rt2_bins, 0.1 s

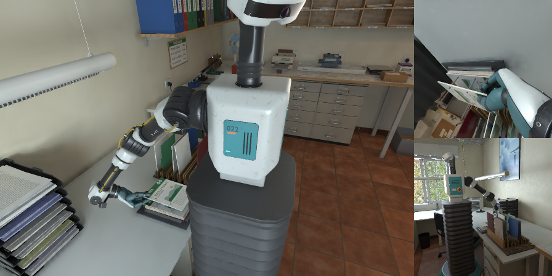R -90 -449 82, -53 85 9, -2 9 -100, 0, tips 15 38 124, 21 51 124, 4 51 124, -12 50 121, -27 55 108. Base. Camera 555 103 864, -80 -30 -51, -33 94 -4

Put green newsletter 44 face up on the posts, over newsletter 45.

0 128 128 126 124 127 128 253 128 128 128 128 128 128 128 128 128 128 128 128 128 128 128 128 128 128
